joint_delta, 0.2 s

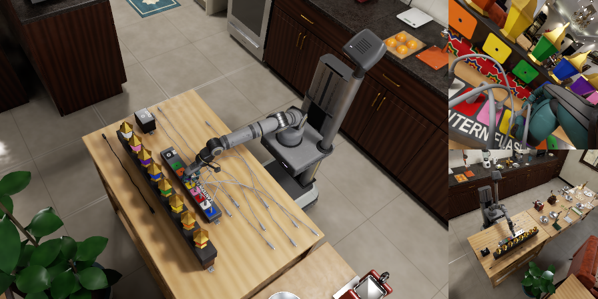R joints -22 49 -40 59 33 38 1, 701 8 71, 11 5 -99, 97 -24 10, 7, tips 15 25 90, 15 54 92, 6 36 62. Torso joints 415. Base. Camera 1118 746 1444, -38 -47 -80, -82 57 5

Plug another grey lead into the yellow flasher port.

R502502501495500504501501t500500500i500500500m500500500 B500500500
